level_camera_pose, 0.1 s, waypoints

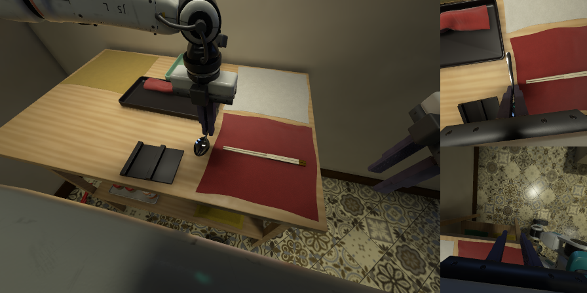R 336 325 153, -1 100 0, -25 0 -97, 36. L -32 352 309, 0 100 0, 97 0 -24, 6. Base. Head 14 54. Camera 423, 0 81 58, 100 0 0
R584581288499600500475500403036 L492588327500600500597500476006 B500500500 E500500

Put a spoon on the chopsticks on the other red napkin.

L497588325500600500591500457000 E499500
